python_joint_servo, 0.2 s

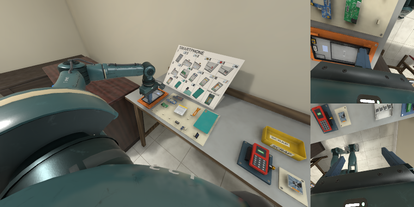R joints 113 77 -81 119 -69 114 -133, 330 -341 259, 0 0 -100, 0 -100 0, 110. L joints 74 73 -84 97 85 -81 -66, 437 415 24, 1 -1 -100, -100 -1 -1, 0. Torso joints 351. Base. Camera 90 55 461, 54 49 -68, 67 -74 0
right.servo_j([1.968, 1.341, -1.421, 2.079, -1.209, 1.985, -2.319])
right.gripper.move(0.110)
left.servo_j([1.299, 1.273, -1.461, 1.690, 1.477, -1.421, -1.143])
left.gripper.move(0.000)
torso.move(0.351)
base.move(0.000, 0.000, 0.000)

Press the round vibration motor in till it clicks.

right.servo_j([1.967, 1.333, -1.423, 2.074, -1.209, 1.986, -2.317])
left.servo_j([1.281, 1.262, -1.471, 1.672, 1.472, -1.399, -1.150])
